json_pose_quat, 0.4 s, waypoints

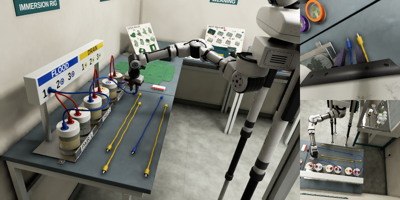R 816 -255 44, 5 -30 -95, -98 17 -10, 28. Camera 484 960 668, 16 -86 -48, -97 -22 8
{"arm": {"position": [0.816, -0.255, 0.044], "rotation": [0.080, 0.631, -0.760, 0.133], "gripper": 0.028}}

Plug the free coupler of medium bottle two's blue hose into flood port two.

{"arm": {"position": [0.817, -0.267, 0.024], "rotation": [0.076, 0.635, -0.757, 0.131]}}
